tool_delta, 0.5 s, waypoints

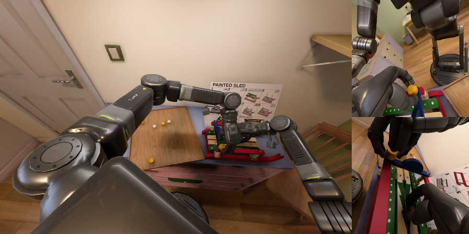R 343 578 337, 0 100 1, -83 -1 56, 15, tips 15 33 124, 24 62 125, 6 62 125, -10 40 66, -22 39 59. L 221 510 262, 0 100 1, -20 -1 98, 28, tips 16 -25 124, 24 -67 125, 6 -68 126, -10 -42 56, -22 -42 51. Base. Head 34 49. Camera 657, 0 75 66, 100 0 0

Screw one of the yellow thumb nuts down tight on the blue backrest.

R503495519500501500516t497484503i500500500r500500500l500500499 L501501500501500396505t499502500i500497500m500497500r500502506l501503507 B500500500 E499500
